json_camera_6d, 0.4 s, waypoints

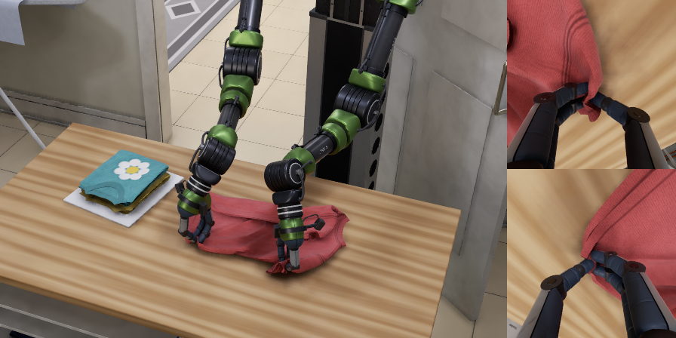R -148 175 1927, -2 82 58, 77 -36 52, 0, tips 0 -4 146, 12 8 146, -12 8 146. L 87 237 1839, -2 81 58, 24 57 -79, 0, tips 0 5 140, 12 -9 144, -12 -9 144. Base. Camera 1293, 1 -81 -58
{"right": {"position": [-0.148, 0.175, 1.927], "rotation": [-0.633, -0.456, 0.626, 0.774, -0.357, 0.522], "gripper": 0.000, "thumb": [0.000, -0.004, 0.146], "index": [0.012, 0.008, 0.146], "middle": [-0.012, 0.008, 0.146]}, "left": {"position": [0.087, 0.237, 1.839], "rotation": [0.970, -0.128, 0.205, 0.241, 0.569, -0.786], "gripper": 0.000, "thumb": [0.000, 0.005, 0.140], "index": [0.012, -0.009, 0.144], "middle": [-0.012, -0.009, 0.144]}, "base": [0.000, 0.000, 0.000]}

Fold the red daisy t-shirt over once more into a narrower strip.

{"right": {"position": [-0.157, 0.174, 1.925], "rotation": [-0.629, -0.456, 0.630, 0.777, -0.356, 0.519], "gripper": 0.000, "thumb": [0.000, 0.029, 0.122], "index": [0.012, -0.017, 0.132], "middle": [-0.012, -0.018, 0.132]}, "left": {"position": [0.094, 0.238, 1.832], "rotation": [0.970, -0.128, 0.205, 0.241, 0.568, -0.787], "gripper": 0.000, "thumb": [0.000, -0.012, 0.129], "index": [0.012, 0.010, 0.134], "middle": [-0.012, 0.010, 0.134]}, "base": [0.000, 0.000, 0.000]}
